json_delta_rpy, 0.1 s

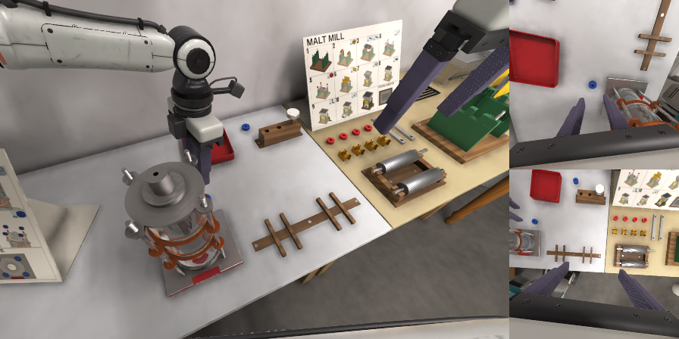R 403 -280 317, 13 4 -99, 26 -96 0, 120. L 463 105 129, -11 15 -98, -82 -57 0, 45. Base. Head -4 51. Camera 146 -5 523, 63 -4 -78, -7 -100 0

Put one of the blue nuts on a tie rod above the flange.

{"left": {"position": {"x": 0.1, "y": 0.0, "z": -22.1}}}
